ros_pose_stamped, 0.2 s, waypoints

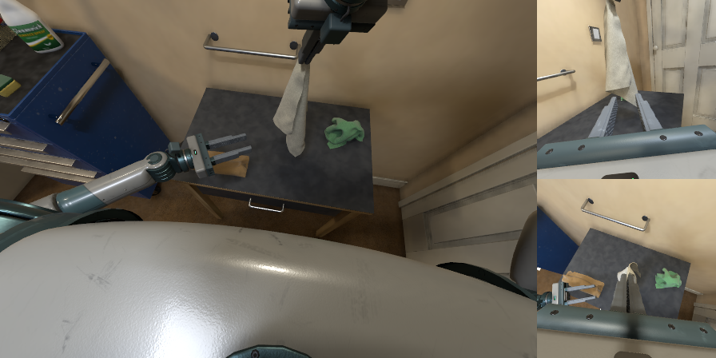R 533 -4 1196, 47 19 -86, 23 -97 -9, 2. L 462 140 943, 51 -86 -9, -86 -51 0, 40. Base. Camera 114 11 1471, 41 6 -91, 15 -99 0
right_pose: {position: {x: 0.5333, y: -0.0040, z: 1.1964}, orientation: {x: -0.960, y: -0.103, z: -0.251, w: 0.073}}
right_gripper: {position: 0.0021}
left_pose: {position: {x: 0.4615, y: 0.1395, z: 0.9433}, orientation: {x: 0.640, y: -0.364, z: 0.588, w: 0.334}}
left_gripper: {position: 0.0401}
base: {forward: 0.0000, left: 0.0000, turn_left: 0.000}

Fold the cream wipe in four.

right_pose: {position: {x: 0.5342, y: 0.0046, z: 1.1965}, orientation: {x: -0.965, y: -0.026, z: -0.256, w: 0.058}}
right_gripper: {position: 0.0045}
left_pose: {position: {x: 0.4571, y: 0.1337, z: 0.9447}, orientation: {x: 0.647, y: -0.341, z: 0.604, w: 0.316}}
base: {forward: -0.0002, left: 0.0000, turn_left: 0.000}
